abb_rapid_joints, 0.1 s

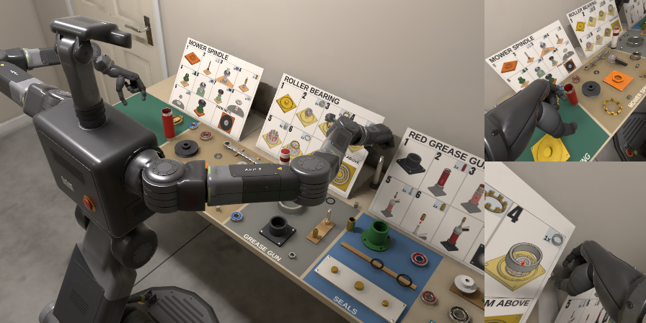R joints 85 44 -97 63 -150 44 -107, 714 -423 180, 38 -22 -90, 84 -33 43, 16, tips 15 24 124, 15 68 125, 6 43 75, -10 40 66, -22 39 60. L joints 56 101 -63 114 119 -47 -11, 346 382 204, -12 -32 -94, -94 34 0, 35, tips 15 -12 124, 15 -81 126, 6 -44 75, -10 -40 67, -22 -39 60. Torso joints 361. Base. Camera -384 -811 1054, 56 51 -65, 67 -74 0
T_ROB_R: MoveAbsJ [85.4,44.3,-97.1,63.3,-150.5,44.4,-106.6], vmax, fine, tool0;
T_ROB_R: g_MoveTo 16.4;
T_ROB_R: Set_thumb [15.4,24.4,124.2];
T_ROB_R: Set_index [15.3,68.4,125.3];
T_ROB_R: Set_middle [6.1,43.2,74.7];
T_ROB_R: Set_ring [-9.9,40.1,66.3];
T_ROB_R: Set_little [-21.6,39.3,60.0];
T_ROB_L: MoveAbsJ [56.2,101.1,-62.7,114.3,119.3,-47.5,-10.5], vmax, fine, tool0;
T_ROB_L: g_MoveTo 35.1;
T_ROB_L: Set_thumb [14.8,-12.2,124.4];
T_ROB_L: Set_index [15.0,-81.2,125.6];
T_ROB_L: Set_middle [6.2,-43.5,74.6];
T_ROB_L: Set_ring [-9.8,-40.2,66.5];
T_ROB_L: Set_little [-21.7,-39.5,59.9];
Set_torso [361.0];
Set_base [0.0,0.0,0.0];

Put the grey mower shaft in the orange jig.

T_ROB_R: MoveAbsJ [84.2,43.9,-97.1,62.0,-151.7,43.1,-105.5], vmax, fine, tool0;
T_ROB_R: g_MoveTo 16.6;
T_ROB_R: Set_thumb [15.2,24.5,124.2];
T_ROB_R: Set_index [15.0,68.5,125.6];
T_ROB_R: Set_middle [6.0,43.3,75.0];
T_ROB_R: Set_ring [-9.9,40.1,65.9];
T_ROB_R: Set_little [-21.4,39.3,60.1];
T_ROB_L: g_MoveTo 34.7;
T_ROB_L: Set_thumb [15.0,-12.3,123.6];
T_ROB_L: Set_index [15.0,-81.4,125.6];
T_ROB_L: Set_middle [6.1,-43.3,74.3];
T_ROB_L: Set_ring [-9.9,-41.0,66.0];
T_ROB_L: Set_little [-21.5,-39.5,60.0];
Set_base [-0.2,-0.1,0.0];
